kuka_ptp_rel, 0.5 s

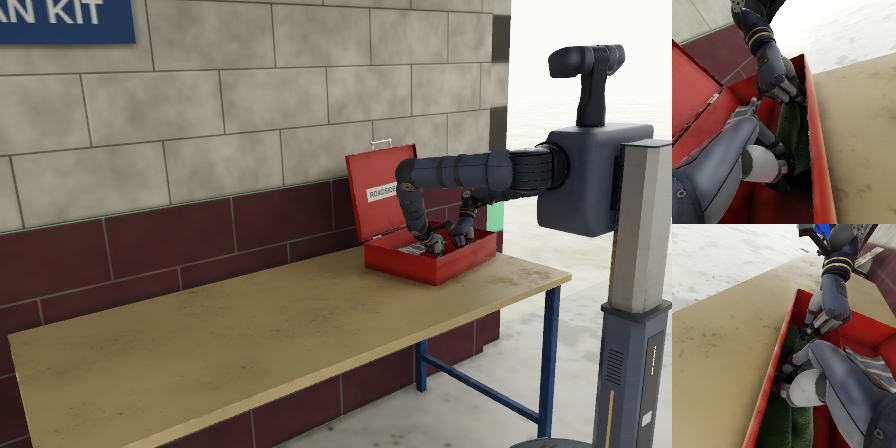R joints 64 17 -76 41 110 -81 -75, 560 -105 55, -29 -3 -96, -9 100 0, 0, tips 17 40 125, 22 56 126, 7 45 63, -10 42 56, -22 42 51. L joints 87 22 -133 76 4 14 98, 563 31 51, -10 -24 -97, -54 83 -15, 0, tips 16 -39 126, 16 -52 126, 7 -45 63, -10 -42 56, -22 -42 51. Torso joints 782. Base. Camera -775 1375 697, 80 -54 -25, -56 -82 -4

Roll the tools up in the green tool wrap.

R: PTP_REL {A1 1.02, A2 1.90, A3 0.88, A4 3.97, A5 -0.38, A6 1.09, A7 3.75}
R: GRIP(0.5)
R: SET_ring({ring_x 0.1, ring_y 0.9, ring_z -0.9})
L: PTP_REL {A1 -0.03, A2 -0.06, A3 -0.01, A4 -0.10, A5 0.01, A6 0.05, A7 0.02}
